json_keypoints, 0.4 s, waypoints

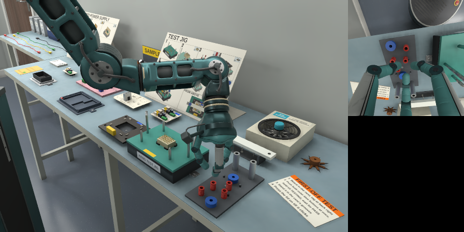R 502 2 81, -1 0 -100, -12 99 0, 24, tips 0 -21 152, 18 10 152, -17 10 153. Base. Camera 427 -644 567, -4 88 -46, 100 4 -1
{"arm": {"points": [502.7, 1.2, 201.4, 504.7, -20.4, 81.3, 499.3, 23.5, 81.4], "thumb": [0.0, -20.7, 152.4], "index": [17.7, 10.2, 152.3], "middle": [-17.4, 10.1, 152.5]}, "base": [0.0, 0.0, 0.000]}

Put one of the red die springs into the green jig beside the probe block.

{"arm": {"points": [503.9, 1.0, 151.9, 506.2, -21.4, 32.0, 501.2, 23.1, 31.9], "thumb": [0.0, -21.0, 152.8], "index": [18.1, 10.4, 152.6], "middle": [-17.2, 10.1, 152.5]}}
